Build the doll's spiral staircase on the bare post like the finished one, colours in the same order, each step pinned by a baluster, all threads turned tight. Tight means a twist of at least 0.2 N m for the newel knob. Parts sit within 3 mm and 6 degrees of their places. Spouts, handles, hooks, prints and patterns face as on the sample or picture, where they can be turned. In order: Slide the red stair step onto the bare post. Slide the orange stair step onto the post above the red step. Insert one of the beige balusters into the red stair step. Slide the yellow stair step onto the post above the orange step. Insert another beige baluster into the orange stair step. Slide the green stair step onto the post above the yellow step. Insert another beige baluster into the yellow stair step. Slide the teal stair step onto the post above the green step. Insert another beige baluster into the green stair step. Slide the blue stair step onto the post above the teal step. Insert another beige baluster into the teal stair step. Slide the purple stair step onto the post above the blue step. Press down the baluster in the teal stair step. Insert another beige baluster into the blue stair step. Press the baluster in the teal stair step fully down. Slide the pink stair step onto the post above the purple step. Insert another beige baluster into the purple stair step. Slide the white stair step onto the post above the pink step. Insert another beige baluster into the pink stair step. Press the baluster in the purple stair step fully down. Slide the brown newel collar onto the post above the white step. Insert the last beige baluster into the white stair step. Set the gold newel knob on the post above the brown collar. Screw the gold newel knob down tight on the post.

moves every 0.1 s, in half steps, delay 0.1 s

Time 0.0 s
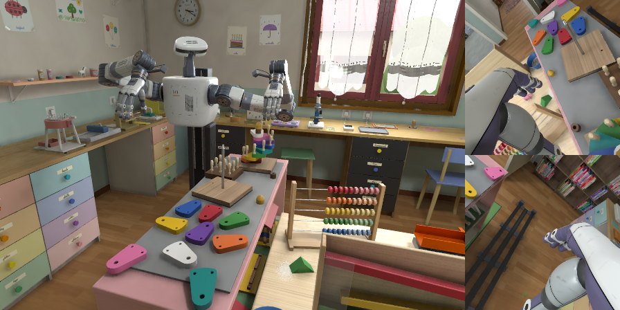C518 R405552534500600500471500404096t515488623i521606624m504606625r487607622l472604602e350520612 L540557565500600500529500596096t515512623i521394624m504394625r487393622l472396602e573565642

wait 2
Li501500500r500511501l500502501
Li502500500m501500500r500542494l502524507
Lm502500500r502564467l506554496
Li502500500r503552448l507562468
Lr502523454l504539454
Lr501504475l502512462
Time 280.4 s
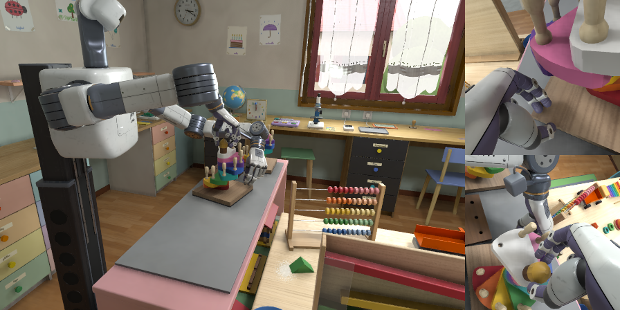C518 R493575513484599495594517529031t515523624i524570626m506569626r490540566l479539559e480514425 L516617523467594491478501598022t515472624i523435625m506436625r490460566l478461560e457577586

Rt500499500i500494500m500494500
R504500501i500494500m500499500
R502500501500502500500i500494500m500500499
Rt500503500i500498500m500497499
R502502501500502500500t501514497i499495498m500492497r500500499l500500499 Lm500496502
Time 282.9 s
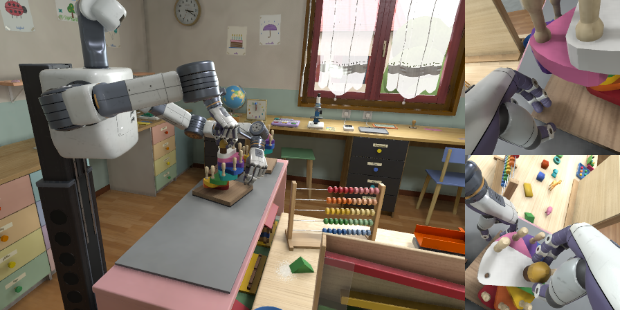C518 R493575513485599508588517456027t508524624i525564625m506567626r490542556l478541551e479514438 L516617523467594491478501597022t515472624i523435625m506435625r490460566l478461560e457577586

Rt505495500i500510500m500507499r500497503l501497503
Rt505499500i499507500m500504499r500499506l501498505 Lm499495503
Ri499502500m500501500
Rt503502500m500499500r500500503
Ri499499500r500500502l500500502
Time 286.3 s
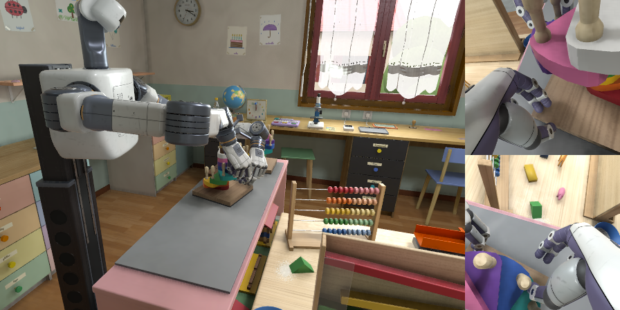C518 R505599492481592536581535453036t515521624i524572625m506572625r490540566l478539560e477533406 L516617523467594491478502597022t515472624i523435625m507435625r490460566l478461560e457577586

R503500503
R505500504 Lm499495502
R505502504
R505502504
Rt501500501
Lm500494502
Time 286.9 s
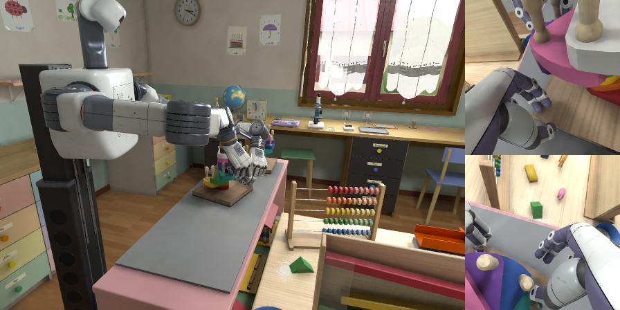C518 R506599493481591536581535453036t514521624i524572625m506572625r490540566l478539560e477533407 L516617523467594491478501597022t515472624i523435625m506435625r490460566l478461560e457577586

hold
R504502501t502501500
Rt503501500
hold
R503502503
Rt504501500
hold
hold
Rt505501500 Lm500495503
R505502504
Rt505502500
Lm500494503
Rt506502500
hold
hold
Rt507502500
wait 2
R501500498 Lm500494502
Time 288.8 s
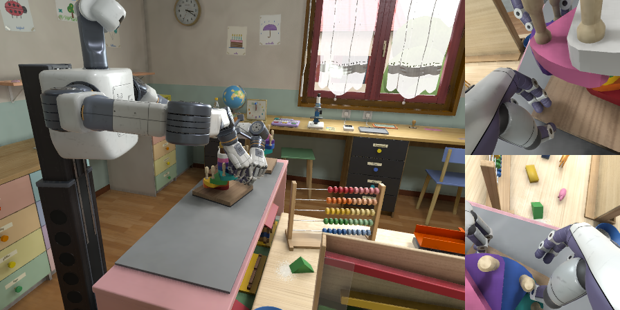C518 R506599493481591536582535454036t514521624i524572625m506572625r490540566l478539560e477533407 L516617523467594491478501597022t515472624i523435625m506435626r490460566l478461560e457577586

R498500495t507502499
R501498490
R509496486
R522488480t503502500
R530484475
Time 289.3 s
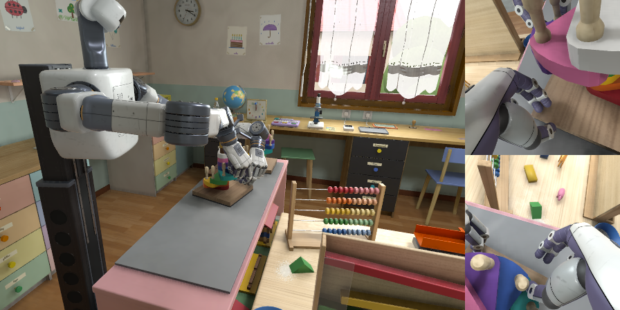C518 R506598491481591536582535454035t519522624i524572625m506572625r490540566l478539560e477533404 L516617523467594491478501597022t515472624i523435625m506435625r490460566l478461560e457577586

R524488481t499500501
Rt496498500
Rt495498500
R500502500
hold
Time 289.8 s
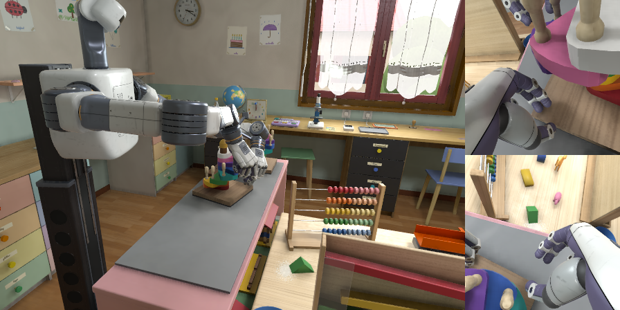C518 R510596488481591536581535453035t516522624i524572625m506572625r490540566l478539560e476532403 L516617523467594491478501597022t515472624i523435625m506435625r490460566l478461560e457577586

Rt499493500i500507500m500507500 L500502500t500512500i500488500m499481501
L500490500t500514500i500486500m499476501e503488503
R501494492500498500500 L501472503m499475500
R497482478499496497500t500497500 L503450510501500498500m500492499
R491476454493486491500 L505430523503500491500m501506499
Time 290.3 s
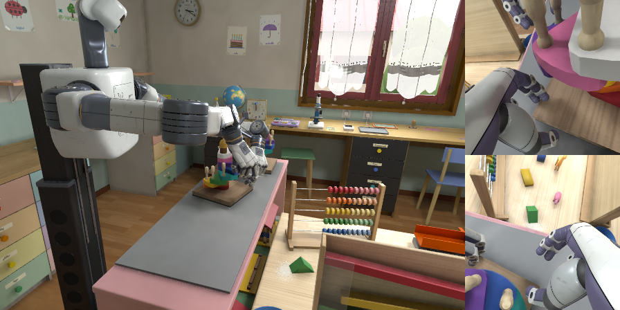C518 R510596486481592536582535454048t515515624i524579625m506579625r490540566l478539560e475531400 L517614523467594492478501597053t515485624i523422625m505411626r490460566l478461560e458575588

R483480428487474483500e469472438 L507410539504500482500m501510500
R480490401482460474500e452472415 L512394555505500474500
R476500383474450472500e435476396 L514384567506500470500m500504500
R474506378472446473500 L516382569507500469500
R474514384472448477500 L512398566508500473500
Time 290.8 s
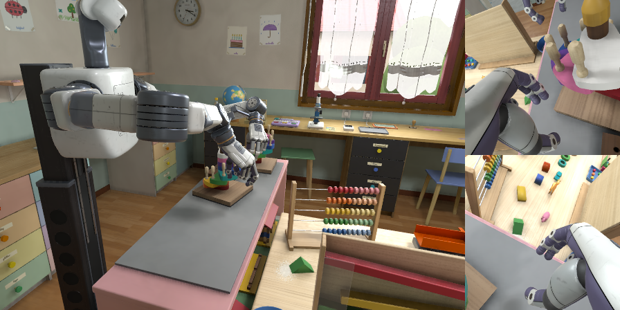C518 R506593463491598516597512479050t515514624i524579625m506579625r490540566l478539560e462525379 L520588536486599496478501597050t515486624i523421625m506420626r490460566l478461560e455563600

R479516403476458483500 L511418557506500479500
R486520427483472489500 L512442545505500487500
R492516457491486497500 L509468529
R497514478 L507488515
hold
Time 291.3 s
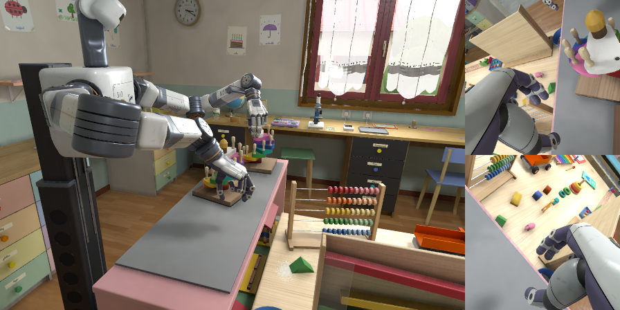C518 R502597443500600500600500505050t515514624i524579625m506579625r490540566l478539560e449526366 L523572548500600500478500597050t515486624i523421625m506421625r490460566l478461560e454557604

R501504498
hold
hold
hold
hold
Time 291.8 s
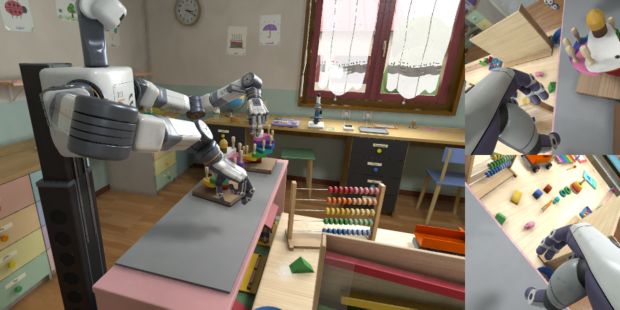C518 R502597442500600500600500505050t515514624i524579625m506579625r490540566l478539560e449527366 L523572548500600500478500597050t515486624i523421625m506421625r490460566l478461560e455557604

hold
hold
hold
hold
hold
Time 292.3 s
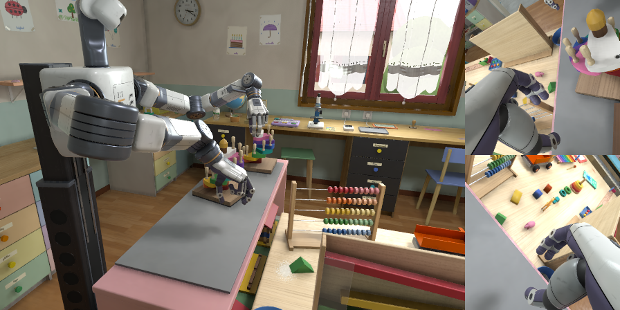C518 R502597442500600500600500505050t515514624i524579625m506579625r490540566l478539560e449527366 L523572548500600500478500597050t515486624i523421625m506421625r490460566l478461560e455557604

done
